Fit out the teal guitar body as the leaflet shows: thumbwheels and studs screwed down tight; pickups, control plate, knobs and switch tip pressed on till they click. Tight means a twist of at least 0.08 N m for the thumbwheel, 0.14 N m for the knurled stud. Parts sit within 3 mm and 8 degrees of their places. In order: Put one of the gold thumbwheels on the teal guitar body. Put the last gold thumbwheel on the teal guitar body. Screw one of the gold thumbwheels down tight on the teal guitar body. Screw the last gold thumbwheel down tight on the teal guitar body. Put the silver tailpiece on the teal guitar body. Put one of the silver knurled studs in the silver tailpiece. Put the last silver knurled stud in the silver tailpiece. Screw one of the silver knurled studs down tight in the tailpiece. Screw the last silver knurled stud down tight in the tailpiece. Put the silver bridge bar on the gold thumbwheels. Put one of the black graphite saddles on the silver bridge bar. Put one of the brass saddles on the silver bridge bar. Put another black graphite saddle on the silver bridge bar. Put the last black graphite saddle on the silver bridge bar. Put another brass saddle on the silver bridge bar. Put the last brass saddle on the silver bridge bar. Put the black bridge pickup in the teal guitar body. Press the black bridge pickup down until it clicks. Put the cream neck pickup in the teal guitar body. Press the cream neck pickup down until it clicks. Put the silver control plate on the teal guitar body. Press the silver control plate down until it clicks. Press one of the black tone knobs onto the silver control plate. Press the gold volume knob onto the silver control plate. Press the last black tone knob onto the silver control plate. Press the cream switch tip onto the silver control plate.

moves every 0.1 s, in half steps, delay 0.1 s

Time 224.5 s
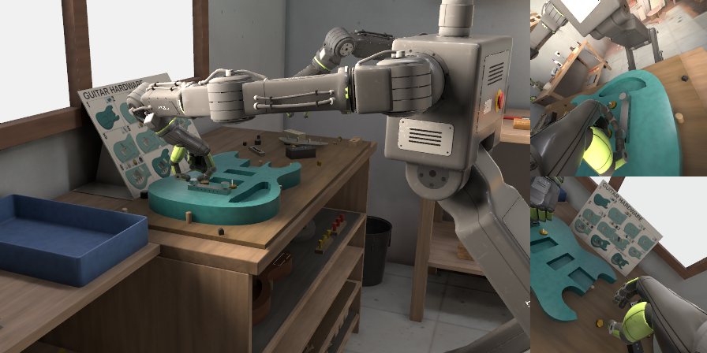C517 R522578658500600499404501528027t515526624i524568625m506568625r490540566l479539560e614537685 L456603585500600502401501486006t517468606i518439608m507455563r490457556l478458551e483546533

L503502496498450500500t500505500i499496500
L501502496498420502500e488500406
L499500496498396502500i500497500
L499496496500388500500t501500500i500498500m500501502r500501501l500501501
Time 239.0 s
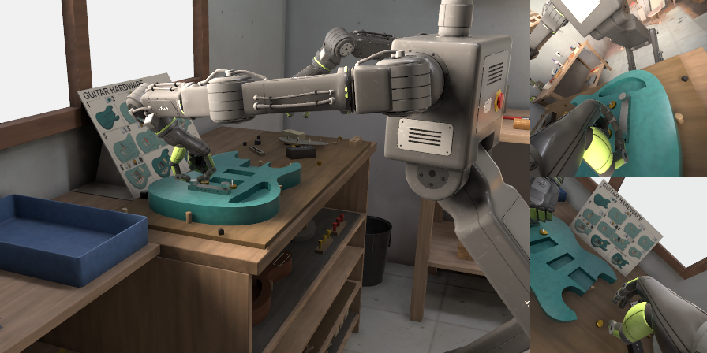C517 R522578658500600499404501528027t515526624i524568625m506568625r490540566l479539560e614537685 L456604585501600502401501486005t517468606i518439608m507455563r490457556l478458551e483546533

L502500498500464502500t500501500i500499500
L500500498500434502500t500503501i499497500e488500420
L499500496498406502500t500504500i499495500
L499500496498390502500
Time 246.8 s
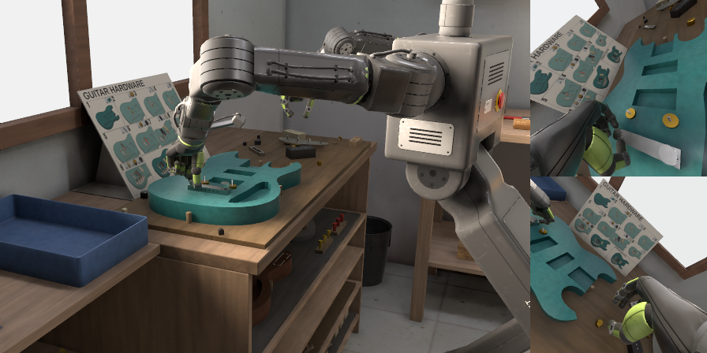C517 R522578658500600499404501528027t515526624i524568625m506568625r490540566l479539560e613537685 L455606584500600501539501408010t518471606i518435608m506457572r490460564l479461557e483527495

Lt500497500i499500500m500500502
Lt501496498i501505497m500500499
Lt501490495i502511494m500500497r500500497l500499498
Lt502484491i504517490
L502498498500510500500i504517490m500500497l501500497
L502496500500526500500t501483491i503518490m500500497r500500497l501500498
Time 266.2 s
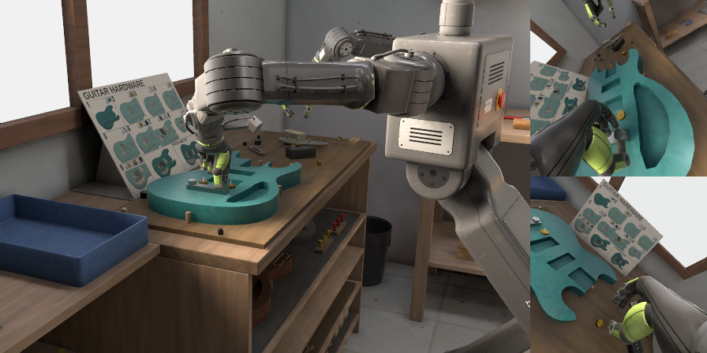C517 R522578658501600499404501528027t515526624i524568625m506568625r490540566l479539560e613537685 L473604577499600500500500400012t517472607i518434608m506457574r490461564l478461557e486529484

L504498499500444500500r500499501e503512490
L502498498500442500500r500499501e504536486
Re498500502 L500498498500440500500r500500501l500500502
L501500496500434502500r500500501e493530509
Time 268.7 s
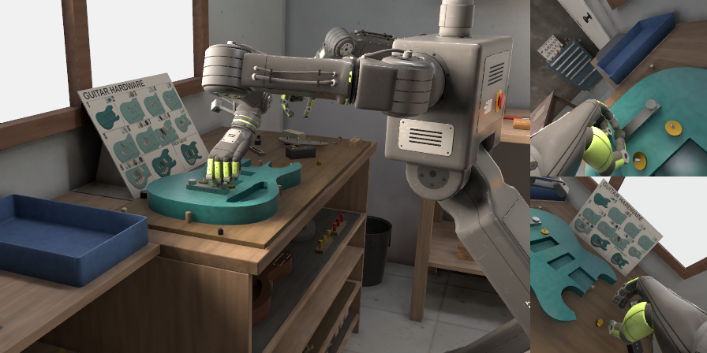C517 R522578658500600499404501528027t515526624i524568625m506568625r490540566l479539560e613538685 L475604577500600500555500583006t517469606i518439608m506457573r490460566l478461559e481532527

L500498498500520500500m500500497r500500497
L500496498500544500500t501492497i502509496m500500497r500500497l501499497e498484482
L498496498500574500500m500500497r500500497
L496496499500600500500m500500497r500500497l500500498e498472441
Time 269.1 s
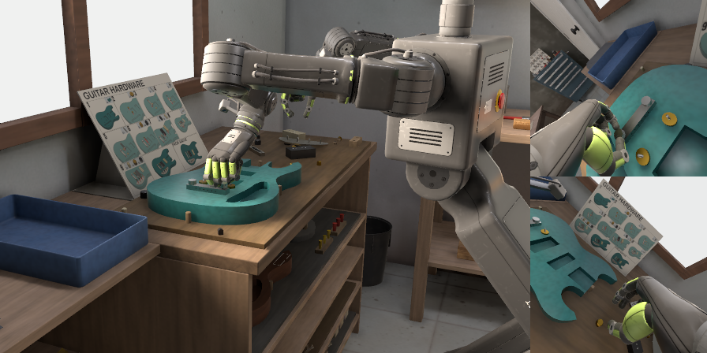C517 R522578658500600499404501528027t515526624i524568625m506568625r490540566l479539560e613537685 L475604576500600500579500562005t518468606i519439608m507456569r490460562l479460556e481530523

L496498499500614500500m500500497r500500497l500500498
L496498499500616500500e505480404
L498498500500616500500i501509495m500500497r500499497l500499498
L498498502502616500500e520490396
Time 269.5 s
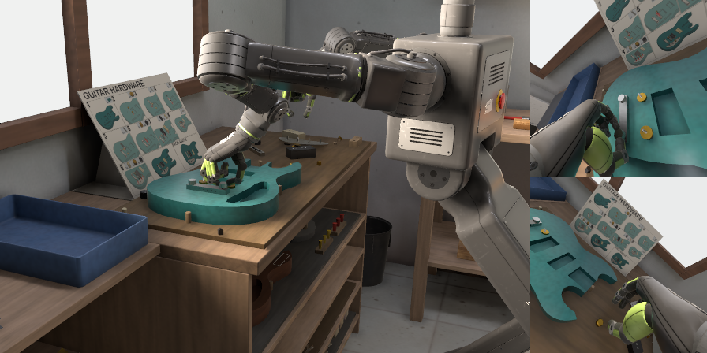C517 R522578658500600499404501528027t515526624i524568625m506568625r490540566l479539560e613538685 L474604576500600500598500481005t518468607i518439608m507456566r491460559l479460553e481526503

L500498502502608500500
L500498500500600500500m500499498r499499499l500499498
L500498500500586500500e517482460
L502498500502564500500
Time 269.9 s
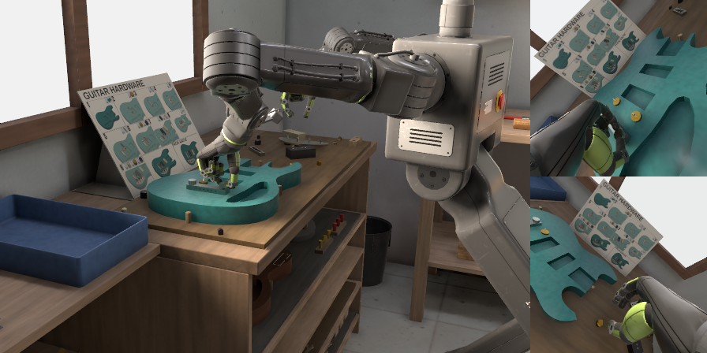C517 R522578658501600499404501528027t515526624i524568625m506568625r490540566l479539560e613538685 L474604577500600500559500419005t518468607i518439608m507456563r490459557l478458551e486523488

L502498500502548500500r500498499
L502498500500542500500
L502498500500540500500
L502498500500540500500e498486512
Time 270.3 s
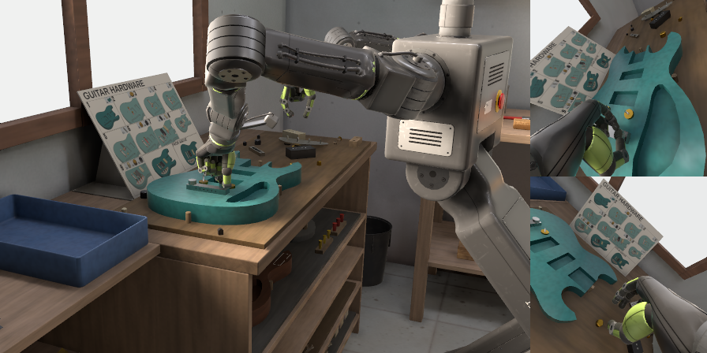C517 R522578658501600499404501528027t515526624i524568625m506568625r490540566l479539560e613538685 L474604577500600500529500404005t518468607i518439608m507455563r490457556l478458551e487517489

L500498500500540500500e497516496
L502498500500542500500e496544481
L502498500502544500500e497560479
L502498500500546500500e496560485
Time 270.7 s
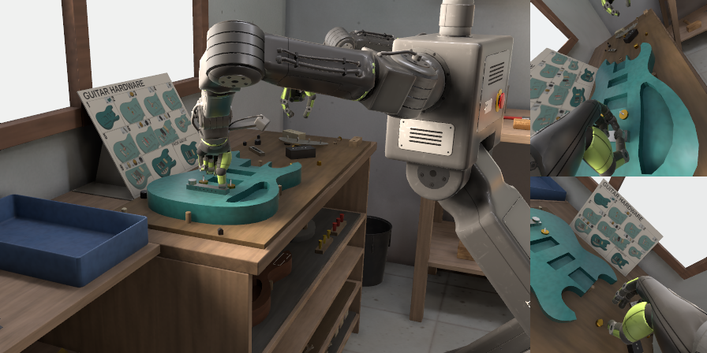C517 R522578658501600499404501528027t515526624i524568625m506568625r490540566l479539560e613538685 L474604578500600501499501400005t518468607i518439608m507455563r490457556l478458551e486524487

L502498500500546500500e494554497
L504498501500554500500
L504498501502576500500
Re500500502 L504498501502596500500e483558554
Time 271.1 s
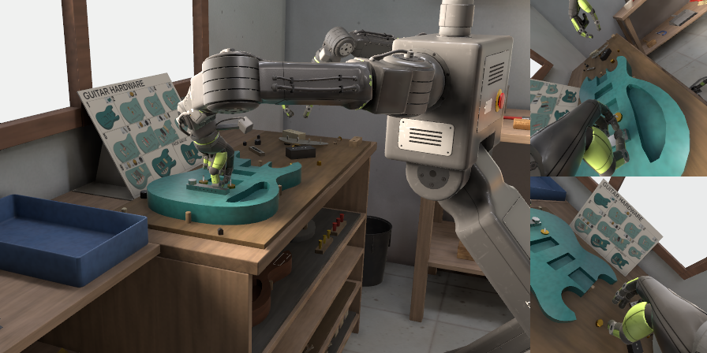C517 R522578658500600499404501528027t515526624i524568625m506568625r490540566l479539560e613537685 L474604578500600501456500410005t518468607i518439608m507455563r490457556l478458551e484534490

L504498501500608500500
L504498501500614500500
L506498501500616500500e486506609
L506498499500614500500
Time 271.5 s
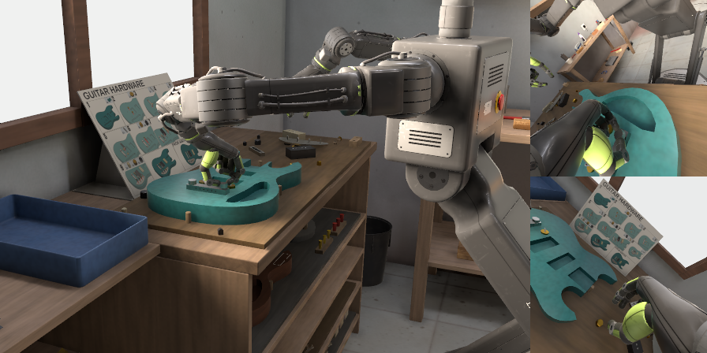C517 R521578658501600499404501528027t515526624i524568625m506568625r490540566l479539560e613537685 L474604578501600502404501471005t518468607i518439608m507455563r490457556l478458551e480541508

L504498499500594502500e499486585
L504498499500568502500
L502498498498538502500
hold
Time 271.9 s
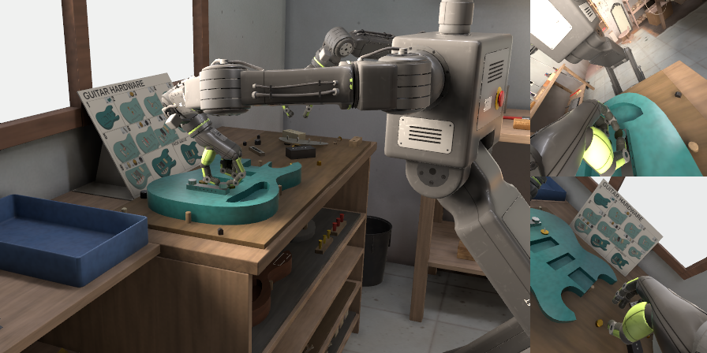C517 R522578658500600499404501528027t515526624i524568625m506568625r490540566l479539560e614536685 L475604578501600502403501523006t519468607i518440608m507455563r490457556l478458551e480540521

hold
L502498498500496502500t499494497i501507497
L502498498500490502500t500498499i501502499
L500498498500474502500t500501500i500499500
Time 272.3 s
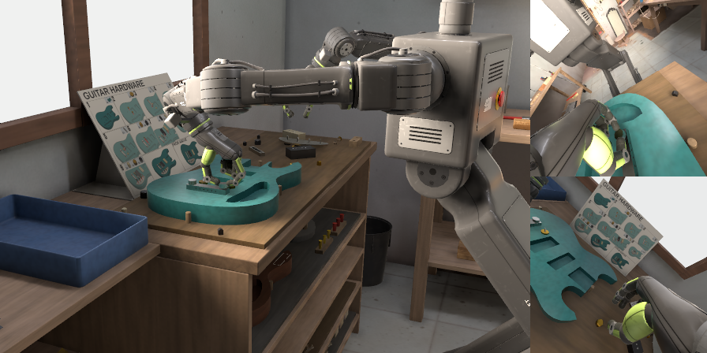C517 R522578658500600499404501528027t515526624i524568625m506568625r490540566l479539560e614536685 L475604578501600501402500521006t518469607i518440608m507455563r490457556l478458551e480540521

L500500498500452502500t500504500i499497500
L500500498500420500500t500505501i499496499e498500437
L498498498500396500500
L499498496500384500500t500502500i500498500e512490395
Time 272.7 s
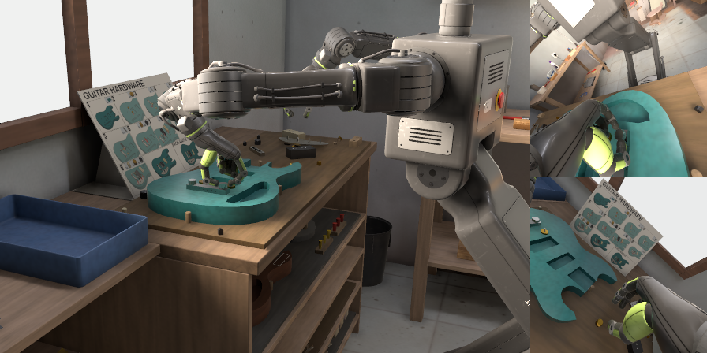C517 R522578658501600499404501528027t515526624i524568625m506568625r490540566l479539560e614537685 L474604578500600500406500467012t518473608i518436608m507455563r490457556l478458551e480540508

L498496498502384502500t500499499i500499500m500501505r500502503l500502504
L498498498502392502500i500499500m500500506r500502506l500501503
L498498498502400500500t499498499m500500507r500501504l501502506e520480426
L498496498502412500500m500500506r500500502e519464450
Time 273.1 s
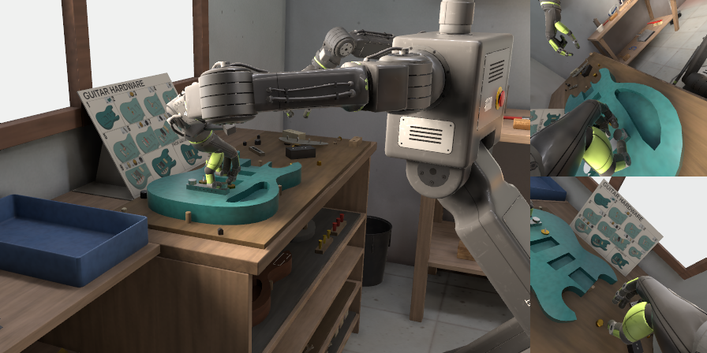C517 R522578658501600499404501528027t515526624i524568625m506568625r490540566l479539560e614537685 L474604578500600500459500409012t518472607i518434608m507456569r490459561l478460554e484536489

L500496498502430500500m500501505r500500502l500500503
L502496498502440500500l500500502
L502498498500442500500r500500502l500500502
L502498498500442500500r500500502e506488489
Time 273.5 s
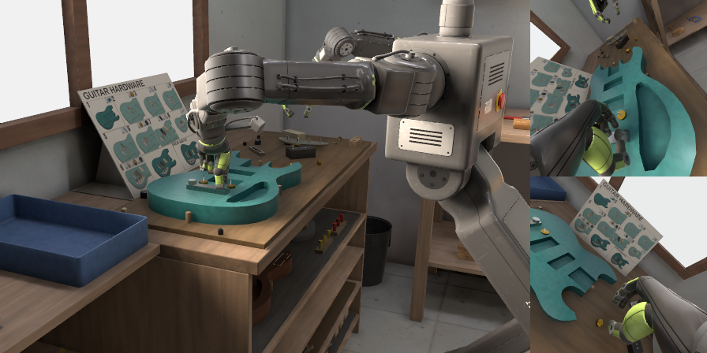C517 R522578658500600499404501528027t515526624i524568625m506568625r490540566l479539560e613537685 L473604577500600500506500400011t518472606i518434608m507457574r490459563l478461558e486530484

L502498498500442500500r500500502e503514490
L502498498500440500500r500500502e501538490
L500498498500438502500
L498498498500432502500r500501501
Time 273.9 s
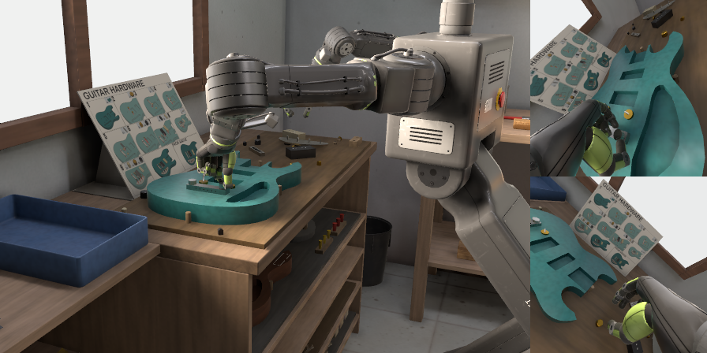C517 R522578658500600499404501528027t515526624i524568625m506568625r490540566l479539560e613536685 L474604577500600500548500412010t517471606i518434608m507457574r490459565l478461559e487535482

L500496500502420502500r500501501l500500501
L502498500500408500500
L502498500500396500500e473518583
L502498498500386500500
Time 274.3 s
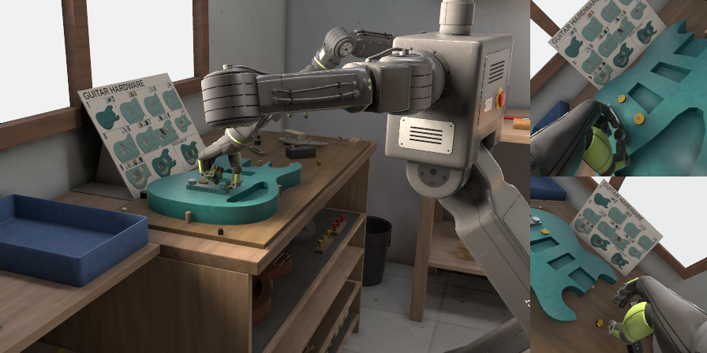C517 R522578658500600499404501528027t515526624i524568625m506568625r490540566l479539560e613537685 L473604577500600501592500461011t517471606i518434608m507457574r490460566l478461560e483539492

L504498499498382502500e477516614
L504498499498382500500e485512613
L506498499498384500500e493484614
L506500499496388499500e498454607
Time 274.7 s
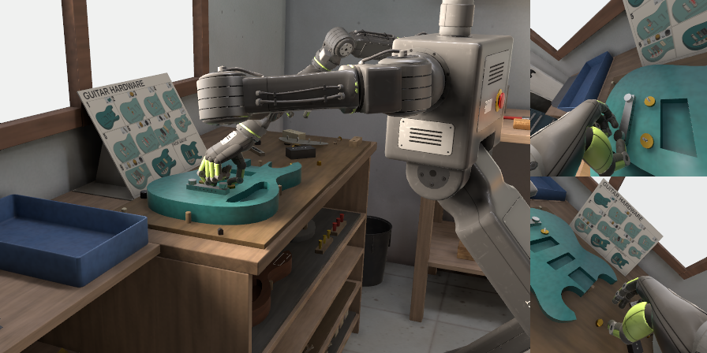C517 R522578658501600499404501528027t515526624i524568625m506568625r490540566l479539560e613537685 L474604577500600502589499545011t517472606i518434608m507457574r490460566l478461560e480541515

Re500500502 L504496499496408499500e503448583
L502494498498434500500e507460555
L502496498500464500500
hold
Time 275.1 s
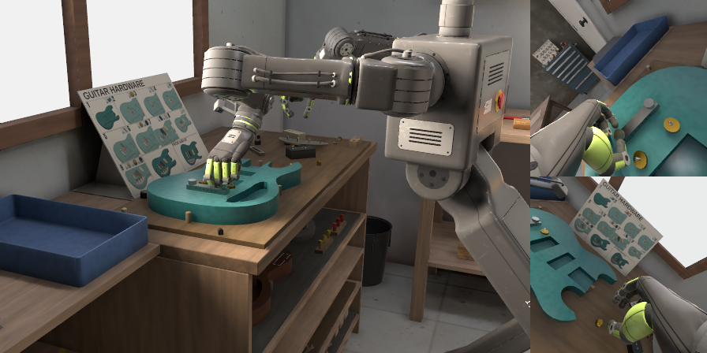C517 R522578658501600499404501528027t515526624i524568625m506568625r490540566l479539560e613537685 L475604577499600500556500583011t517472606i518434608m507457574r490460566l478461560e481533527

hold
hold
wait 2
L500498498t500495500i500505500
hold
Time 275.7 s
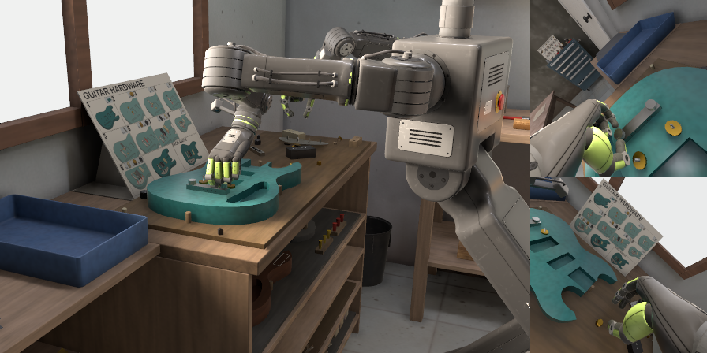C517 R522578658500600499404501528027t515526624i524568625m506568625r490540566l479539560e613537685 L475604577500600500555500583011t517472606i518434608m507457574r490460566l478461560e481533527

Li501505500
Lt500502500i500501500
Lt500499498i500503498r500500499l501500499
Lt501496497i501506496m500500497r500500497l501500497
Lt501492497i502508496
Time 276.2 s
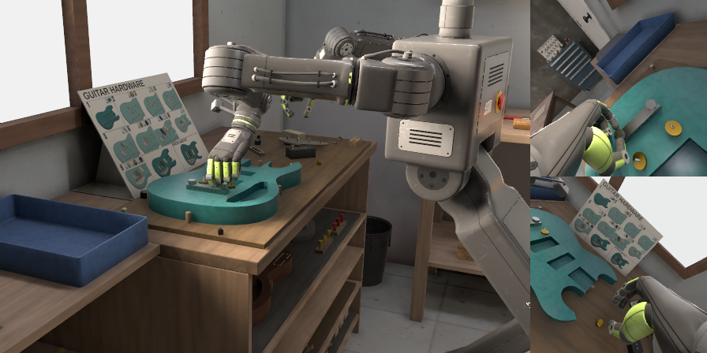C517 R522578658500600499404501528027t515526624i524568625m506568625r490540566l479539560e613537685 L475604577500600500555500583006t517469605i518439607m507457573r490460565l479461559e481533527

Li501507497m500500497r500500497
L500498498500512500500t501492497i502508497m500500497r500500497l501500498
L500498498500536500500m500500497l501500498
L498500498500566500500i502509496m500500497r500500497l500500498e498480471
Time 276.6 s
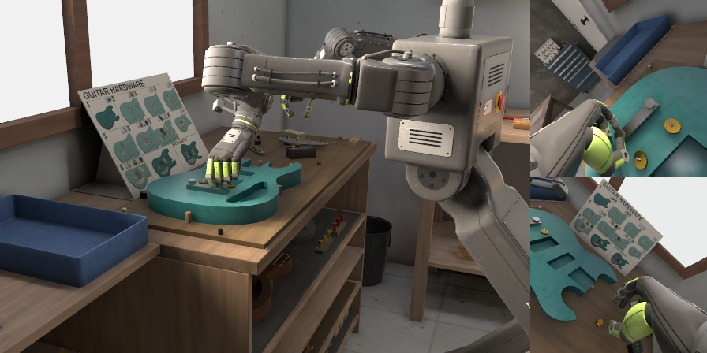C517 R522578658500600499404501528027t515526624i524568625m506568625r490540566l479539560e613537685 L475604577500600500565500576005t518468606i519439608m507457569r490460561l479460556e481532525

L496500497500594500500i501509496m500500497r500500497l500500498
L496500497500610500500
L496500499500616500500m500500497r500499497l500499498e504478412
L496500499500618500500
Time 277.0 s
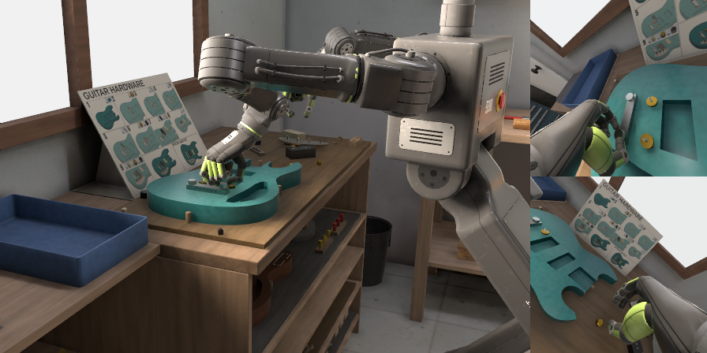C517 R522578658500600499404501528027t515526624i524568625m506568625r490540566l479539560e613537685 L474604576500600500600500509005t518468606i518439608m507457566r490460558l479460554e481527511

L496500499500616500500e517490389
L498500500500610500500m500499498r499499499l500499498
L500500502500602500500e522490422
L500500502500594498500
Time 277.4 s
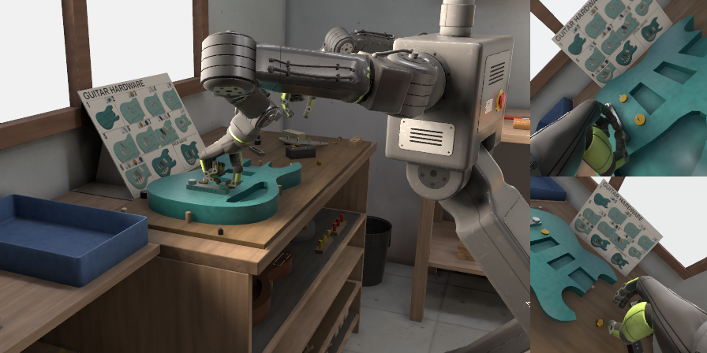C517 R522578658500600499404501528027t515526624i524568625m506568625r490540566l479539560e613537685 L474604577499600499574500433005t518468606i518439608m507456563r490459557l478459551e484525491

L500500500502572498500m500499499r500498499
L500500500502552500500e507478493
L502500500500542500500
L502500500500540500500
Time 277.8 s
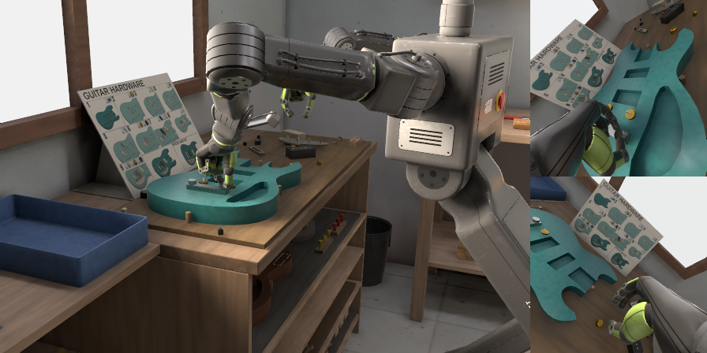C517 R522578658500600499404501528027t515526624i524568625m506568625r490540566l479539560e613537685 L474604577500600500538500407006t518468606i518439608m507455562r490457556l478459551e486519488

L502500500500540500500e500480512
L500500500500540500500e498510500
L500500502500542500500e496540485
L502500502500546500500e494560483
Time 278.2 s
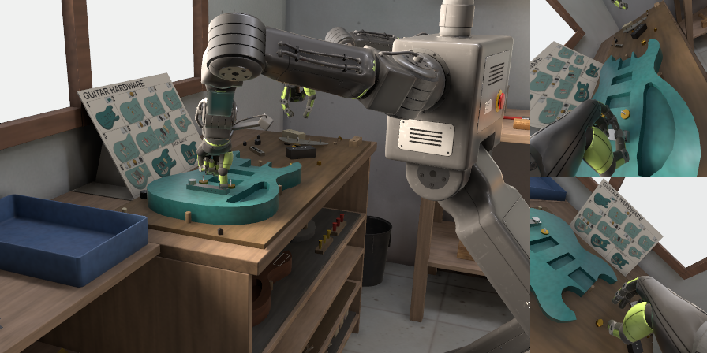C517 R522578658500600499404501528027t515526624i524568625m506568625r490540566l479539560e613537685 L474604577500600500509500400006t519468606i518439608m507455562r490457556l478459551e486521488

L502500500500548500500e493564491
L502500500500546500500e494560497
L502500502500552500500e493558507
Re500502502 L504500501500574500500e488562529
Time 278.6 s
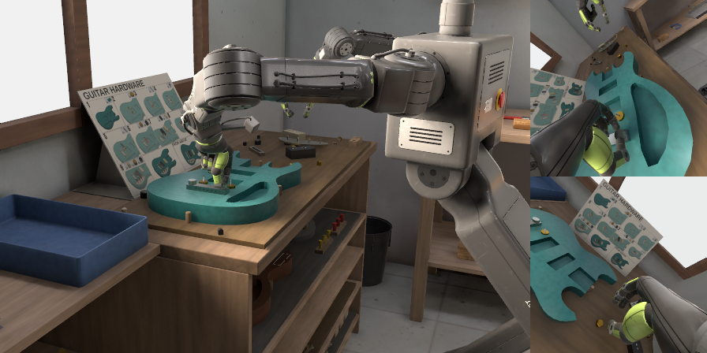C517 R522578658501600499404501528027t515526624i524568625m506568625r490540566l479539560e613537685 L474604578499600501472500404006t519468606i518439608m507455562r490457556l478459551e485533487

L504500501500594500500
L504502501500608498500
L506500501498614498500e478514604
L506500499498618500500
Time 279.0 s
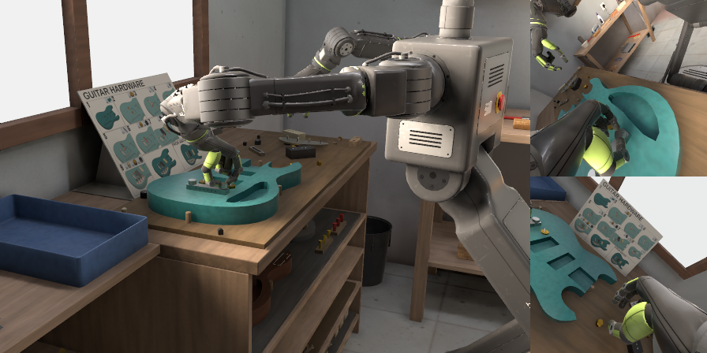C517 R522578658501600499404501528027t515526624i524568625m506568625r490540566l479539560e613537685 L474603578500600502414501449006t519468606i518439608m507455562r490457556l478459551e481541502

L506502499500616500500
Re498510500 L504500499498596500500e498494589
L504500499498572500500
L504500499498540500500
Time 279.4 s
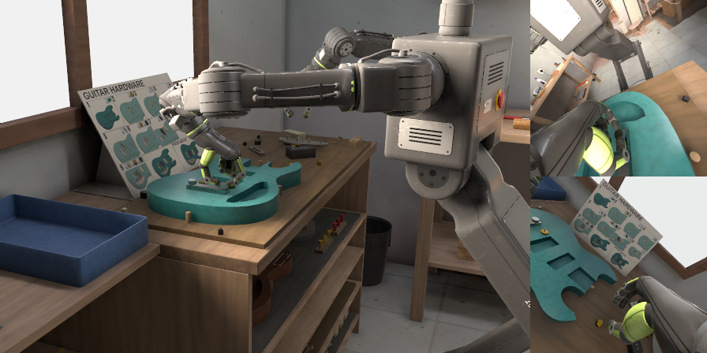C517 R522578658501600499404501529027t515526624i524568625m506568625r490540566l479539560e613537685 L474604578501600502401500517006t519468606i518439608m507455562r490457556l478459551e480540520

L502500498498514500500
hold
L502500498498502502500
hold
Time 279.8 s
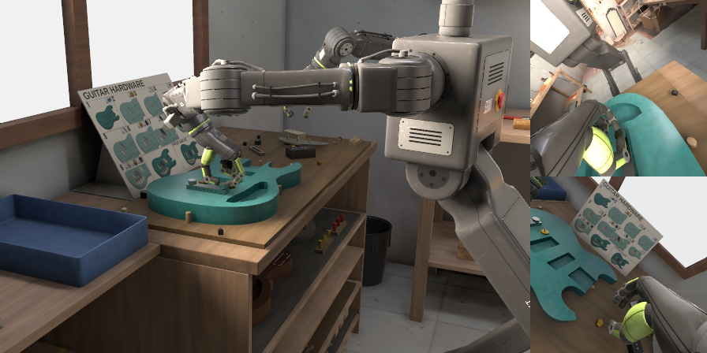C517 R522578658500600499404501528027t515526624i524568625m506568625r490540566l479539560e613537685 L475604578501600502403500524006t519468606i518439608m507455562r490457556l478459551e480540521

Lt499494497i501507496
L502500498498496500500t499498499i500503499
L502500498498492500500t500501500i500499500
L502500498500476502500t500504501i500497500
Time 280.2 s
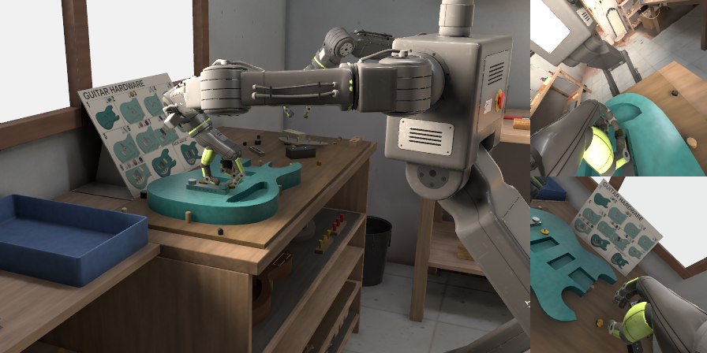C517 R522578658500600499404501528027t515526624i524568625m506568625r490540566l479539560e613537685 L475604578501600502402501521006t519468606i518439608m507455562r490457556l478459551e480540521

L502500498500454502500t500504500i500496500e499496464
L501500496500424500500
L499498496500398500500
L497498496500386500500i500499500m500501504r500501502l500501502e509494400
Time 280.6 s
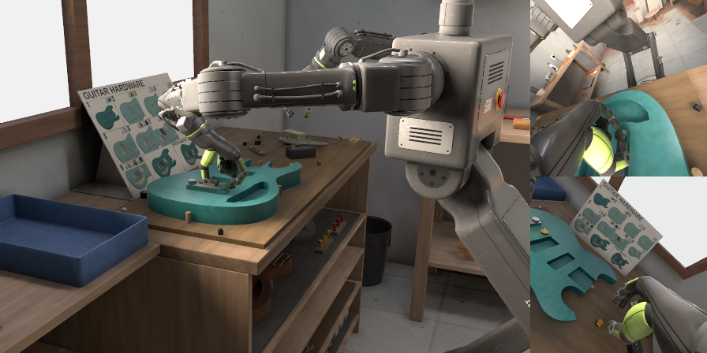C517 R522578658500600499404501528027t515526624i524568625m506568625r490540566l479539560e614537685 L474604578500600501405500469012t519472606i518435608m507455562r490457556l478459551e480541508

L498496498500384500500t499500500m500501506r500502506l501502505
L500496498500390500500r500501505l500501504
L500496498502400500500m500500506r500501503l500501503e522480424
Re496496499 L500496498502412500500m500500506r500500502l500500502e519466448
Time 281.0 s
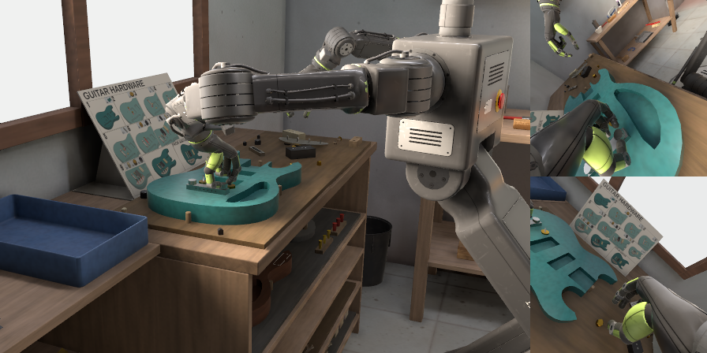C517 R522578658500600499404501528027t515526624i524568625m506568625r490540566l479539560e614537685 L474604578500600500457500410011t518472606i518434608m507456569r490459561l478460555e484537489

L500496498502428500500t499500500i499500499r500500502
L500498498500440502500m500500503r500500502l501500502
L500496498500446502500i499500500r500500502e505470493
L502498498500446500500r500500502l500500502e504464499
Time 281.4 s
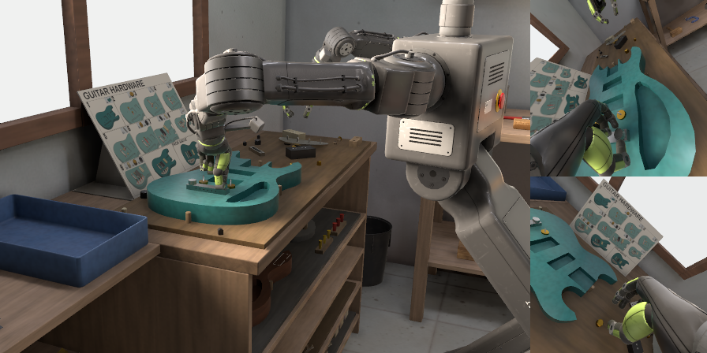C517 R522578658500600499404501528027t515526624i524568625m506568625r490540566l479539560e613537685 L473604577499600500504500400011t517472606i517434607m507456574r490459563l479461557e486530484

L502498498500446500500r500500502l500500502
L504498499500446500500
L502496500502444500500r500501501
L500500498500444500500r500501501
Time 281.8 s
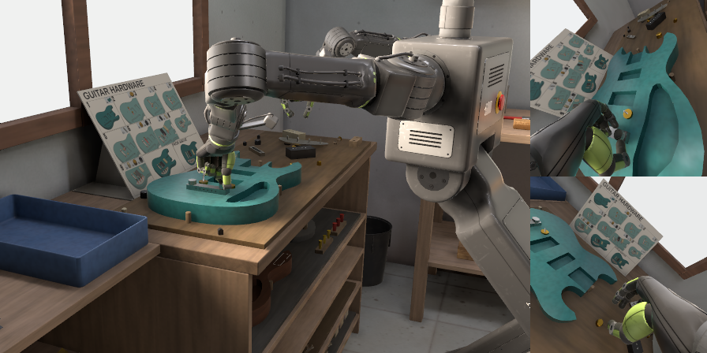C517 R522578658500600499404501528027t515526624i524568625m506568625r490540566l479539560e613537685 L474604577500600500543500410011t517472606i517434608m507456574r490459565l478461559e487529484

L498498498500432500500
L500496498500416500500e483510538
L502498500500404502500
L502498500500394502500
